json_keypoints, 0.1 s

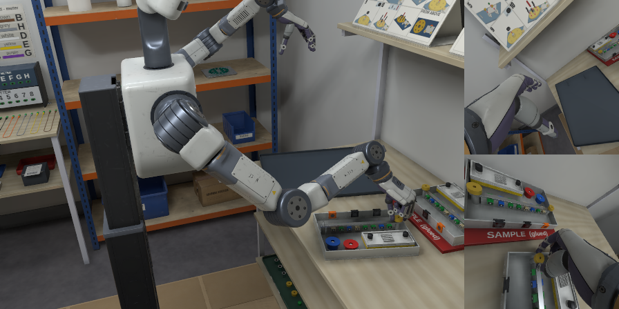R 685 -198 51, -1 1 -100, 74 -67 -1, 7, tips 8 32 124, 23 62 126, 7 45 70, -10 42 62, -22 41 56. L 552 297 464, 0 0 -100, -100 0 0, 96, tips 15 12 123, 21 -106 124, 4 -106 125, -13 -107 122, -28 -104 102. Base. Camera -9 -1138 814, 19 88 -44, 97 -23 -6
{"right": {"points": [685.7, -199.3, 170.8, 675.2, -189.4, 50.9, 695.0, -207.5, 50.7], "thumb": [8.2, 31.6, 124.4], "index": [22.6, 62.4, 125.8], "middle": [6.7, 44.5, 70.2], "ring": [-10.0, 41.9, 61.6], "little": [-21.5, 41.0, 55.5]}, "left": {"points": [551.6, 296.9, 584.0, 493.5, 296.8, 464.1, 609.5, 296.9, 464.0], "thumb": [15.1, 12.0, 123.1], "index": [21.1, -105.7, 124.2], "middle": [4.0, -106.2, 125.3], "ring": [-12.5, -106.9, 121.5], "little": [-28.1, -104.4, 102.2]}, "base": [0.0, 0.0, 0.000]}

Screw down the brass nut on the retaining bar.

{"right": {"points": [685.6, -199.4, 170.7, 677.4, -191.8, 50.8, 692.2, -205.3, 50.6], "thumb": [18.2, 40.6, 121.4], "index": [16.6, 53.4, 122.8], "middle": [6.7, 44.5, 69.3], "little": [-21.9, 41.0, 55.2]}, "left": {"points": [551.5, 296.9, 584.1, 493.4, 296.8, 464.1, 609.4, 296.8, 464.0]}}
